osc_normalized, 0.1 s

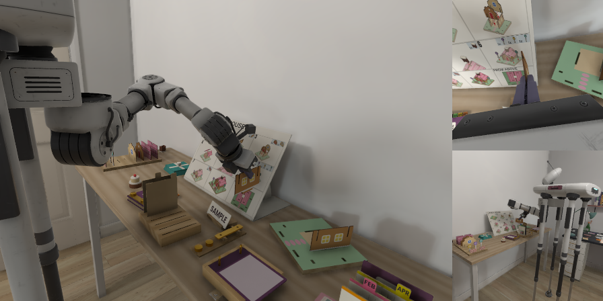R 681 -43 992, 66 21 -72, 30 -95 -1, 2. Base. Camera 210 -676 1301, 50 82 -29, 86 -51 4

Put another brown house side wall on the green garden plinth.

[0.058, -0.118, -0.011, -0.006, 0.002, -0.118, 0.99, 0.000, 0.000, 0.000]
